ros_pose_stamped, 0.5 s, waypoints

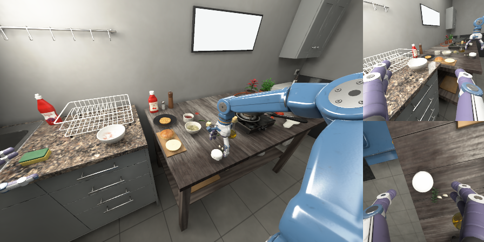R 496 -419 114, 0 0 -100, 99 -17 0, 112, tips 0 -65 146, 12 64 147, -12 64 147. L 596 323 241, 59 -80 -6, -80 -58 -18, 126, tips 0 75 145, 12 -74 147, -12 -74 147. Camera 158 -38 574, 75 -36 -55, -42 -91 1
right_pose: {position: {x: 0.4960, y: -0.4190, z: 0.1144}, orientation: {x: -0.764, y: -0.645, z: 0.001, w: 0.001}}
right_gripper: {position: 0.1121}
right_thumb: {thumb_x: 0.0000, thumb_y: -0.0654, thumb_z: 0.1461}
right_index: {index_x: 0.0115, index_y: 0.0638, index_z: 0.1473}
right_middle: {middle_x: -0.0115, middle_y: 0.0638, middle_z: 0.1473}
left_pose: {position: {x: 0.5963, y: 0.3231, z: 0.2412}, orientation: {x: 0.618, y: -0.385, z: 0.637, w: 0.253}}
left_gripper: {position: 0.1261}
left_thumb: {thumb_x: 0.0000, thumb_y: 0.0751, thumb_z: 0.1455}
left_index: {index_x: 0.0115, index_y: -0.0741, index_z: 0.1465}
left_middle: {middle_x: -0.0115, middle_y: -0.0741, middle_z: 0.1465}

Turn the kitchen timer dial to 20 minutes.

right_pose: {position: {x: 0.4957, y: -0.4199, z: 0.0614}, orientation: {x: -0.766, y: -0.643, z: -0.003, w: -0.001}}
right_gripper: {position: 0.0811}
right_thumb: {thumb_x: 0.0000, thumb_y: -0.0531, thumb_z: 0.1455}
right_index: {index_x: 0.0115, index_y: 0.0430, index_z: 0.1465}
right_middle: {middle_x: -0.0115, middle_y: 0.0430, middle_z: 0.1465}
left_pose: {position: {x: 0.5964, y: 0.3230, z: 0.2409}, orientation: {x: 0.618, y: -0.383, z: 0.639, w: 0.250}}
